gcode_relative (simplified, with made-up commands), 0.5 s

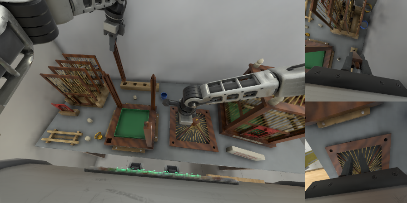R 335 -116 65, 0 0 -100, 100 -2 0, 20. L 612 239 290, 0 34 -94, 100 -1 0, 22. Base. Head 4 55. Camera 112 5 549, 57 4 -82, 7 -100 0

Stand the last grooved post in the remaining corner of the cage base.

T2 G91 G1 X-87.7 Y-66.9 Z42.9 A0.0 B-0.3 C20.7 S0.0
